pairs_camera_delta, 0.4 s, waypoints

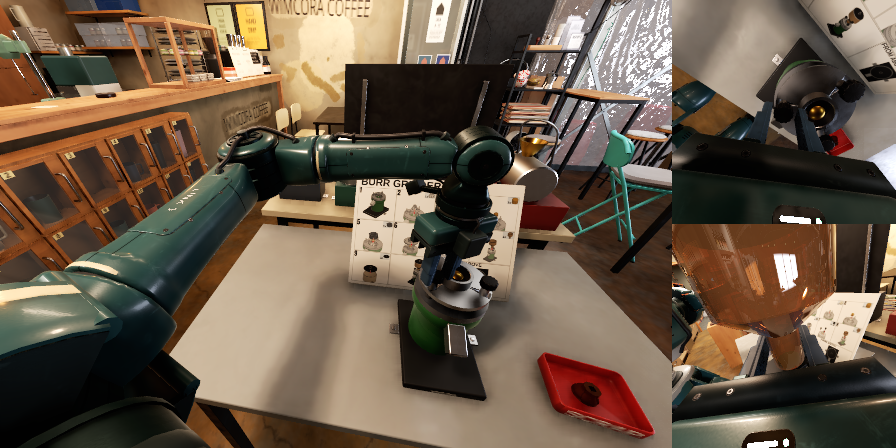R 479 85 255, -78 -36 51, 63 -45 64, 42. L 176 87 415, 0 82 57, 95 -18 25, 33. Base. Head 29 35. Camera 527, 0 -82 -57

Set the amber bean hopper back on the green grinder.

R: position x=+0 y=-1 z=-1 rotation rx=+0.3 ry=+0.2 rz=+0.2 grip=-10 | L: position x=+0 y=+0 z=+0 rotation rx=+0.0 ry=-23.5 rz=-16.3 grip=-16 | base forward=+0 left=+0 turn_left=+0.0 | head pan=-0.8 tilt=-0.8
